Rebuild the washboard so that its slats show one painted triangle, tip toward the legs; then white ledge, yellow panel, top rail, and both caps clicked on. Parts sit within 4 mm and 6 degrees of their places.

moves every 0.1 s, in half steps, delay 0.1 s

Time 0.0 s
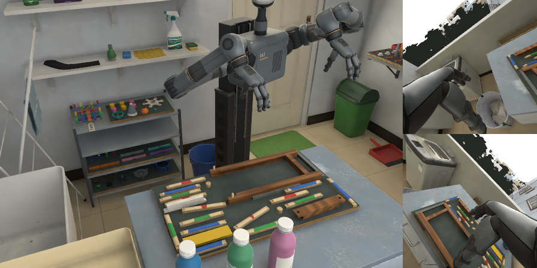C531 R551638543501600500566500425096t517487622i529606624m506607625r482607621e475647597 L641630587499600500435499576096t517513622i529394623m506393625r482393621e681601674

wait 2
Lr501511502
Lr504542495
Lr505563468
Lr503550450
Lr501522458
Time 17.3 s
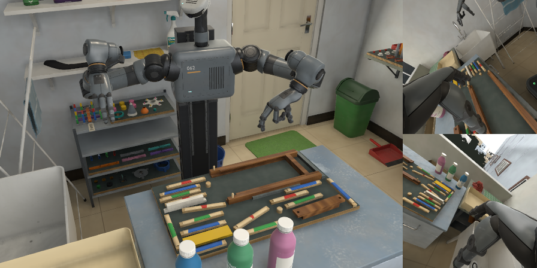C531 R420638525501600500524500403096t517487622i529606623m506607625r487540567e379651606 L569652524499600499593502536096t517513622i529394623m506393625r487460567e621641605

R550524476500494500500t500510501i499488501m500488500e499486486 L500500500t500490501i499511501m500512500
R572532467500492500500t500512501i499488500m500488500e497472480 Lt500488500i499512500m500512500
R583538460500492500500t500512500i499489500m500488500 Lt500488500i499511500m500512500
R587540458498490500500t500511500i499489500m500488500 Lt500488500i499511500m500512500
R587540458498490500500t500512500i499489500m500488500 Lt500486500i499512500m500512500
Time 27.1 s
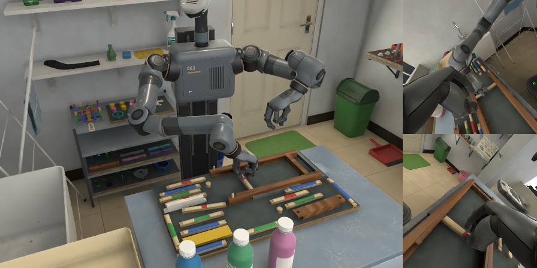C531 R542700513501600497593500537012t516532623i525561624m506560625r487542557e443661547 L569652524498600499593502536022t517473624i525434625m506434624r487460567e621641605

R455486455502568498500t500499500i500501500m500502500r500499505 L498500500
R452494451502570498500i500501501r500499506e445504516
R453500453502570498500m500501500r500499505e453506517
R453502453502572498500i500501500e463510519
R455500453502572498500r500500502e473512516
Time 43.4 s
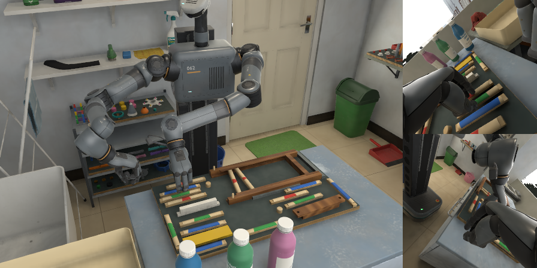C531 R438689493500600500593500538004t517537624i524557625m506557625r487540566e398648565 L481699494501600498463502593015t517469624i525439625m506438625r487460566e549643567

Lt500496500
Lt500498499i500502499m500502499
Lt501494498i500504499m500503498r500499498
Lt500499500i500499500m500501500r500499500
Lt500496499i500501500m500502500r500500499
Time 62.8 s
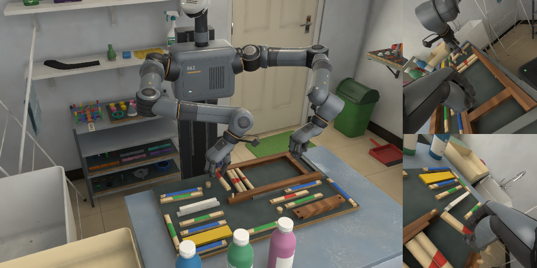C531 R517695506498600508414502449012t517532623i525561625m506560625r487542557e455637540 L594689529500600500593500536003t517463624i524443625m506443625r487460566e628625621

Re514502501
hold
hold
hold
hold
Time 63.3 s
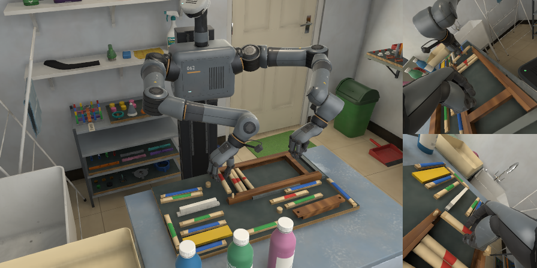C531 R520697506498600508408502462012t517532623i525561625m506560625r487542557e459637540 L594689529500600500593500536003t517463624i524443625m506443625r487460566e628625621

hold
R504504500504498500500
R508508499508498501500e516488501
R506512502e512488501
R504516500e504492502
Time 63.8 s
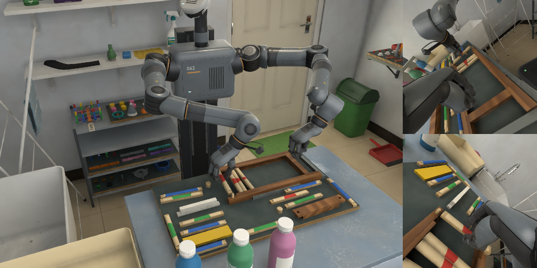C531 R521699506498599512408502461012t517532623i525561625m506560625r487542557e461636541 L594689529500600500593500536003t517463624i524443625m506443625r487460566e628625621

R500518498e508492499
R500512494e504492502
R500512496496500498500e502494500
R500518502492500497500e492492501
R498518504490500495500e492498497
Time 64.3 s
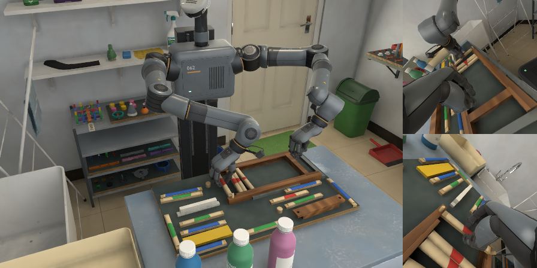C531 R522703505498600510408502461012t517532623i525561625m506560625r487542557e463634541 L594689529500600500593500536003t517463624i524443625m506443625r487460566e628625621

R498516504490500495500
Rt500507498i500497499m500496498r500501499
R500502502
R500502500500500500500
R500502500
hold
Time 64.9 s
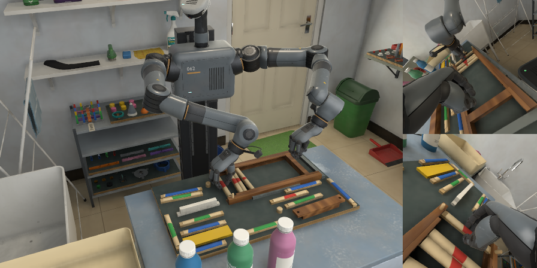C531 R521706506501600504408503461012t517532623i525561624m506560624r486543556e461634540 L594689529500600500593501536003t517463624i524443625m506443625r487460566e628625621

hold
R498500500501500492500t500503499i500498499m500498499
R498498498505502484500t500501500i500500501m500500501
R498494496508502477500t500499500i500501500m500501500
R496492494510502471500t500499500i500502500m500502500
R496492494512502469500t500498499i500502499m500502499
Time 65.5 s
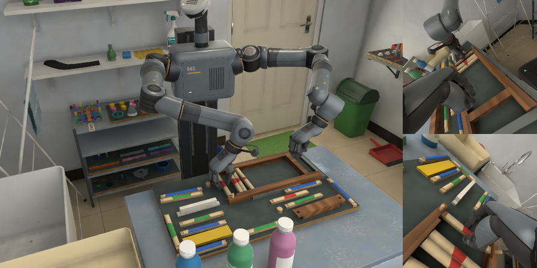C531 R522705506512599507409514462014t516531623i525562625m506561625r486543556e455634540 L594689529499600500593501536003t517463624i524443625m506443625r487460566e628625621

R502490496510502469500t500497500i500503500m500503500
R525494506506502477500t500498500i500503500m500504500r500498504
R547496517505502488500r500497506
R554498520r500498506
R547494517r500500504e534494502
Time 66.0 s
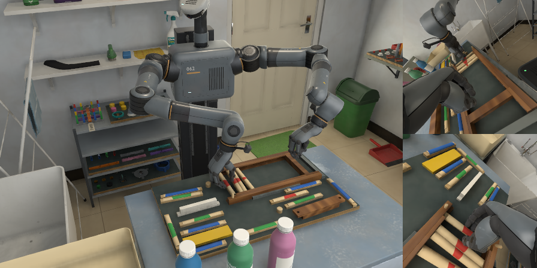C531 R527703507534593515414537466021t516528623i525566624m506566624r487541560e449636540 L593689529500600500593500536003t517463624i524443625m506443625r487460566e628625621

R527474510
R506450504498496500500r500500501 L496498498500496500500
R496440502492480499500t501499500r500500501 L489492493500484500500
R494444502484462499500r500499502 L485484485500468500500
R496464504480448497500r500500502 L480488479500452500500
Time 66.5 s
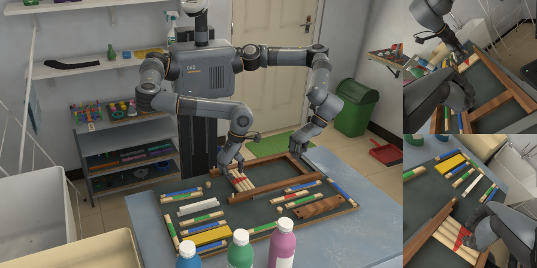C531 R533694509533593515416536459022t516528623i525566624m506566624r487541564e452631540 L593689528499600500591501541003t517463624i524443625m506443625r487460566e628624621

R496488504478440500500r500500502 L476494474498438498500
R494500504478436500500e454488503 L472498468498434498500
R494500504478436500500 L470500468496434500500
R494500504480436499500 L468500468496432500500
R494502504480436499500 L468498470496432500500
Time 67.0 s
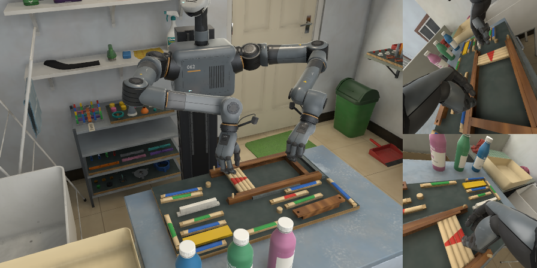C531 R532689510528595512448526418022t517527623i525566624m506566624r487541566e441627540 L588687522500600501561499579003t517463624i524443625m506443625r487460566e628621623

R494498504480436499500 L468498470496432500500
R494500504482436501500e449490514 L468500468496432500500
R494500502484436501500 L472500466496432500500
R494500502484436501500 L474498468496434500500
R494500502484436501500 L478498473498446500500e478518445
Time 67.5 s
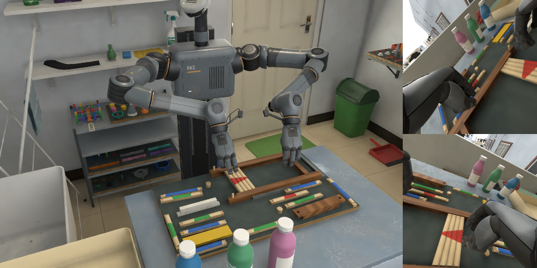C531 R530689511520598509513506401022t517527623i525566624m506566624r487541566e427626544 L579688513500600499495501600003t517463624i524443625m506443625r487460566e626628614

R494500504486434503500e463486517 L483498483498462498500
R494498504488434503500 L491498493498480498500
R494498502488434503500
R496498502488434503500 L502500500500498500500
R496498502490434505500e504456504
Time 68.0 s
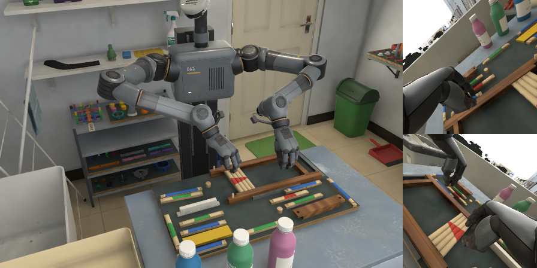C531 R528689512514599506569495427022t517527623i525566624m506566624r487541566e419622548 L575687509501600498465502594003t517463624i524443625m506443625r487460566e622631605

R494498500492438505500
R494498498492442505500 L500500500
R494500498492442507500
R496498502492440507500
R496500504494436506500
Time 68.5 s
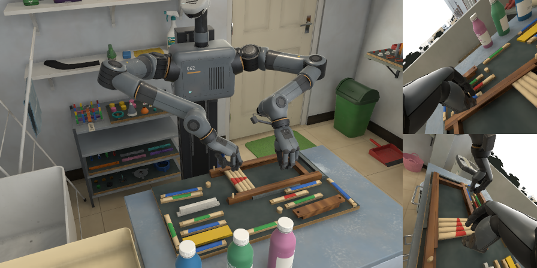C531 R527689512507600503597493478022t517527623i525566624m506566624r487541566e422613548 L575687509501600498465502593003t517463624i524443625m506443625r487460566e622631605

R496500504496434506500
R496500506496440506500
R496500504498454506500
R498500502500470504500
hold
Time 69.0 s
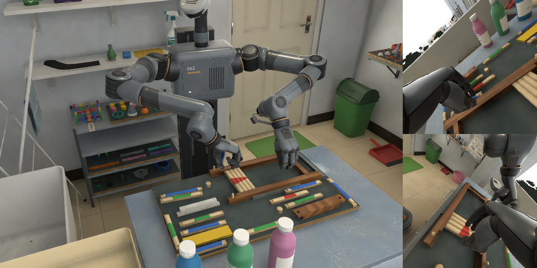C531 R526689513503600501596497529022t517527623i525566624m506566624r487541566e427622544 L575687508501600498465502593003t517463624i524443625m506443625r487460566e622631605

hold
hold
hold
B501500500
B509500501
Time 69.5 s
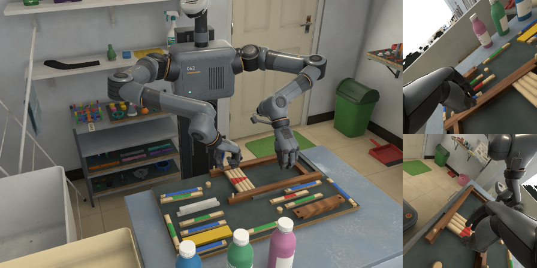C531 R526689513501600501593498538022t517527623i525566624m506566624r487541566e429623543 L575687508501600498465502593003t517463624i524443625m506443625r487460566e622631605

B523500501
B536500501
B540500501
B534500501
B520500501
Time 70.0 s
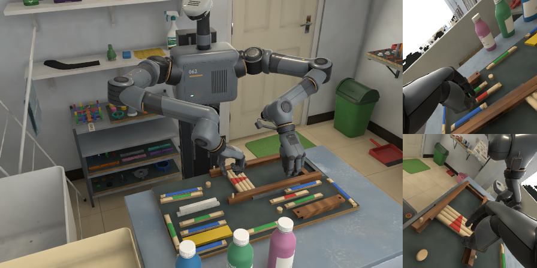C531 R529689500501600501593498538022t517527623i525566624m506566624r487541566e432623530 L578687495501600498464502593003t517463624i524443625m506443625r487460566e626631592

hold
R496490522496500500500
hold
hold
hold
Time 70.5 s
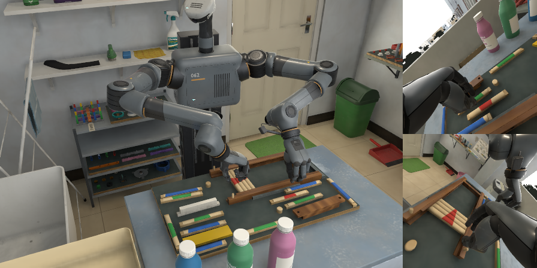C531 R530689496501600500592499538022t517527623i525566624m506566624r487541566e432622525 L580687492501600498464502593003t517463624i524443625m506443625r487460566e627631588

hold
hold
hold
hold
hold
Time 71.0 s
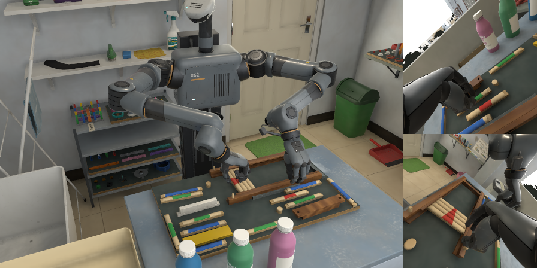C531 R531689494501600501592499538022t517527623i525566624m506566624r487541566e433623525 L580688490500600498464502593003t517463624i524443625m506443625r487460566e627631587

R476502498 L500526496
R450504496 L499552492
R424502497 L498556496
R406498503e434490533 L496544500500500500500
R398498505e433486539 L498526502
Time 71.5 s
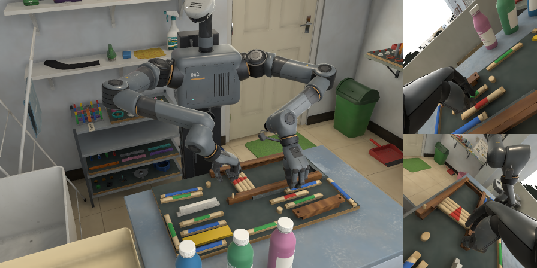C531 R521689495501600500592499538022t517527623i525566624m506566624r487541566e425623528 L580696490500600498464502593003t517463624i524443625m506443625r487460566e626635587

R400500503
R402500501
R402500501502500502500
R400502501 L500500500
R400500501e459486543
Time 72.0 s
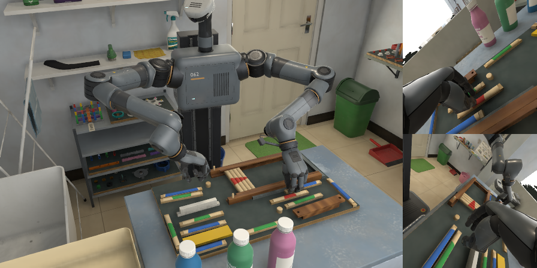C531 R493689495501600500593499538022t517527623i525566624m506566624r487541566e408620540 L580699490500600498464502593003t517463624i524443625m506443625r487460566e626637586

R400500501e463482545
R402500501
R402502503
R406500503
R424500501
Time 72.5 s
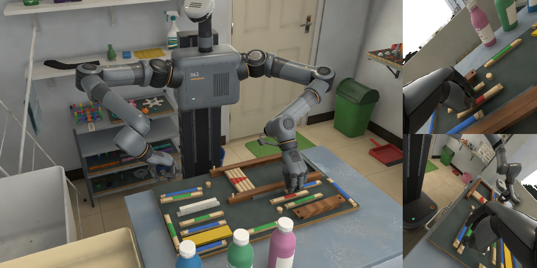C531 R469689495501600500593499538022t517527623i525566624m506566624r487541566e397617553 L579699490500600498464502593003t517463624i524443625m506443625r487460566e626637586

R446500500
R472500500
hold
hold
hold
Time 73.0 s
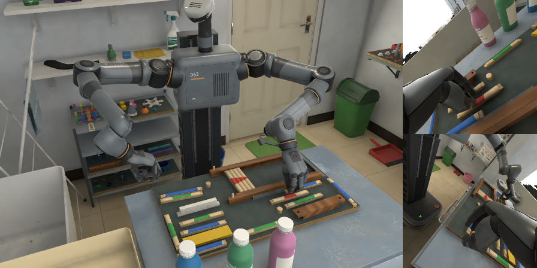C531 R453689495501600500593499538022t517527623i525566624m506566624r487541566e394616557 L579699490500600498464502593003t517463624i524443625m506443625r487460566e626637586

hold
hold
L498500500
hold
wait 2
L500512500
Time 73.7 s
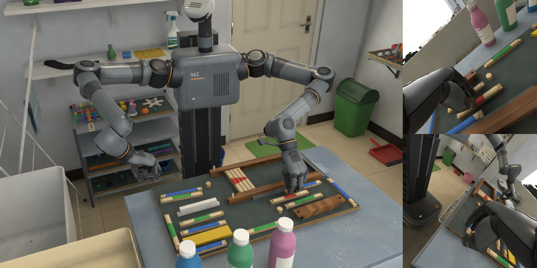C531 R454689495501600500593499538022t517527623i525566624m506566624r487541566e394616557 L579699490500600498464502593003t517463624i524443625m506443625r487460566e626637586

L500526500
L500530500
L498524500
L495512508
L495504514
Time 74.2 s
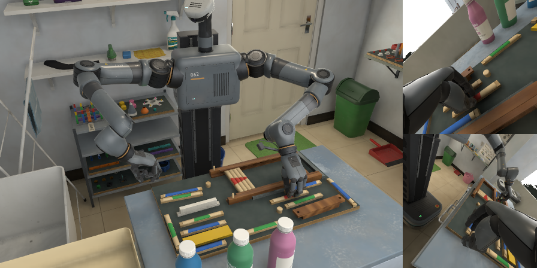C531 R454689495501600500593499538022t517527623i525566624m506566624r487541566e394616557 L579705490500600498464502593003t517463624i524443625m506443625r487460566e625640586

L497500512
L496498504
L492488497502500502500m500501499
L485478491504500504500e493486484
L487482493504500502500e495486488
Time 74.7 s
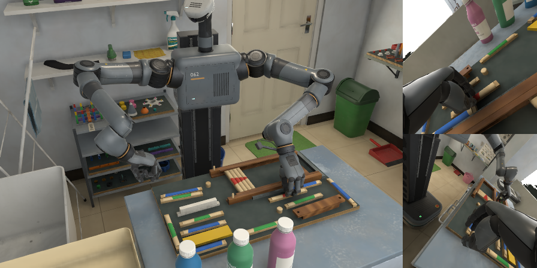C531 R454689495501600500593499538022t517527623i525566624m506566624r487541566e394616557 L578704492500600499464501593004t517463624i524443625m506443625r487460566e625640586

Le498494494
hold
hold
hold
hold
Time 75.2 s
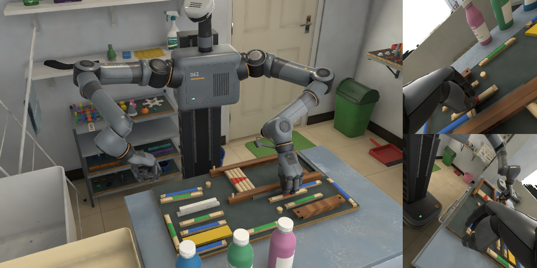C531 R454689495501600500593499538022t517527623i525566624m506566624r487541566e394616557 L576702491499600501464499593003t517463624i524443625m506443624r487460566e625638584

hold
Lt500506500i501495500m500494501
L500502500t500510500i501491500m500490501
L500504500m500492500
L500506500
L500514502
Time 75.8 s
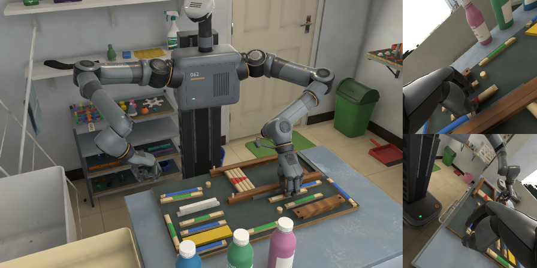C531 R454689495501600500593499538022t517527623i525566624m506566624r487541566e394616557 L576702491499600501464499593021t517472624i525435625m506435625r487460566e624638584

L500522504
L500524504
L502522502
L500514502
Lt499501500
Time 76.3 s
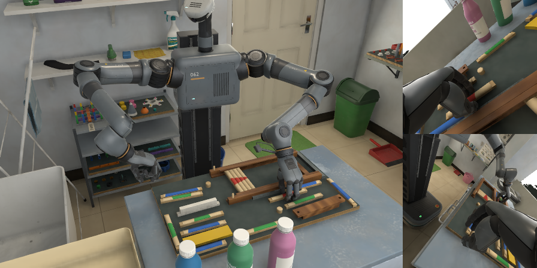C531 R454689495501600500593499538022t517527623i525566624m506566624r487541566e394616557 L576707491499600500464499593021t517472623i525434625m506434624r487460566e624641585

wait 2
L500502502t500497500i499505500m500505500
L500500502500500500500
L500498502t500497500i499506499m500505500
Lt500497500i500505499m500503500
Lt500499500i500501500m500501500
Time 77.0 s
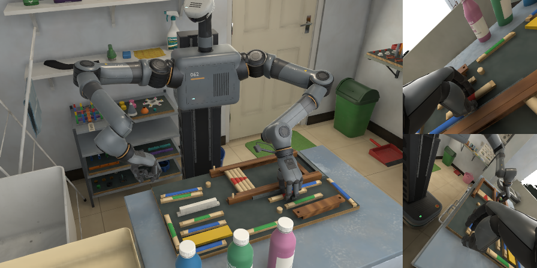C531 R454689495501600500593499538022t517527623i525566624m506566624r487541566e394616557 L576707491499600500464499593014t517469623i525438625m506438625r487460566e624641585

Lt500495499i500502500m500502499r500500498
L500500500t501493498i500503499m500503498r500500497
L500496500r500500497
L500474500t501492498i500505499m500504499r500500497
L498448500r500500497
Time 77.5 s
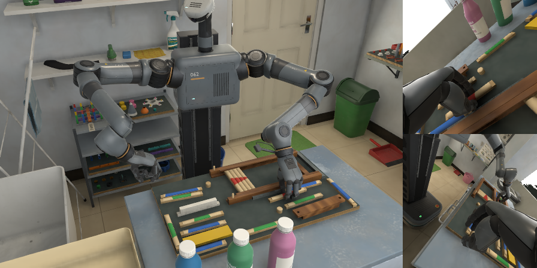C531 R454689495501600500593499538022t517527623i525566624m506566624r487541566e394616557 L576707491499600500464499593012t517468623i525439625m506439624r487460564e624641585

L492428501500504500500r500500497e506464504
L484420503500514500500r500500497e506454504
L457446513502536500500
L427480521504556502500r500499498
L415498522504564502500
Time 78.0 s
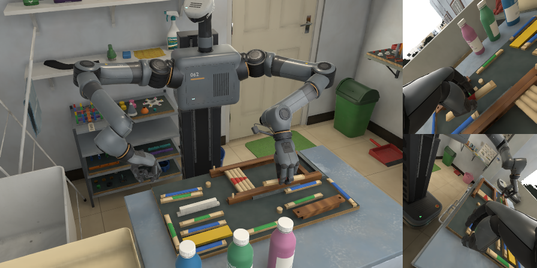C531 R454689495501600500593499538022t517527623i525566624m506566624r487541566e394616557 L571691493499600501477499597012t517468623i525440625m506440625r487460559e626633586

L415500522502566504500
L415500522502566504500r500499499
L415500524502568504500
L415500524502568506500
L415500522502566506500r500499499e478490466
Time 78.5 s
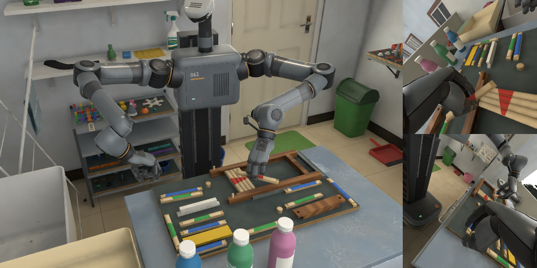C531 R454689495501600500593499538022t517527623i525566624m506566624r487541566e394616557 L548690499498600504539497592012t517468623i525440625m506440625r487458557e624632582

L415500522502566506500
L415502524502566506500
L417506522502564506500
L425512519502558506500
L453528513502538504500
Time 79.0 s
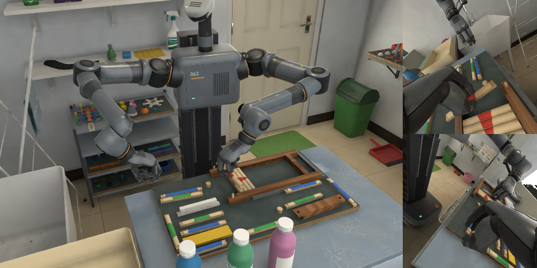C531 R454689495501600500593499538022t517527623i525566624m506566624r487541566e394615557 L525691506497600508586499551012t517468623i525440625m506440625r486457557e615632571

L484540507
L500530504
L502508500498500500500
L500500500
hold
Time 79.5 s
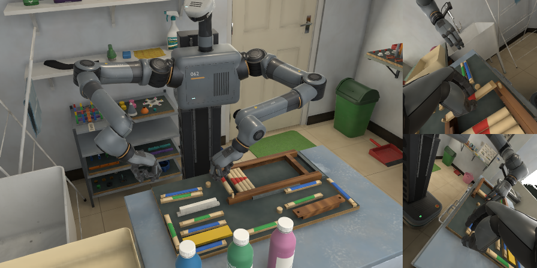C531 R454689495501600500593499538022t517527623i525566624m506566624r487541566e394615557 L519697507496600508593500536012t517468623i525440625m506440625r486457557e611637567

hold
hold
hold
hold
L502510502500502500500
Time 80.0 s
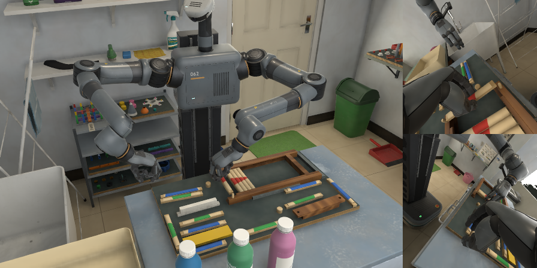C531 R454689495501600500593499538022t517527623i525566624m506566624r487541566e394615557 L519698507497600508593500536012t517468623i525440625m506440625r486457557e611637567

L504520502498504500500
L504520500
L504514496
L502516496496500498500
L500518500492500497500
